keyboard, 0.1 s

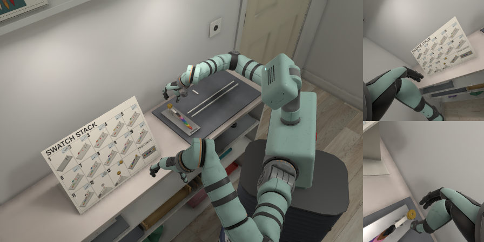R -41 1060 1087, 0 100 0, -89 0 46, 40, tips 12 13 105, 20 65 105, 5 66 106. L -33 855 535, 0 100 0, 96 0 -29, 81, tips 13 10 103, 18 -89 104, 3 -90 105. Base. Camera 1184, 0 75 67, 100 0 0

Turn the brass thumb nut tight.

R> d10 r18 s11 z5 thumb 0 2 0 index 0 -2 0 middle 0 -1 1
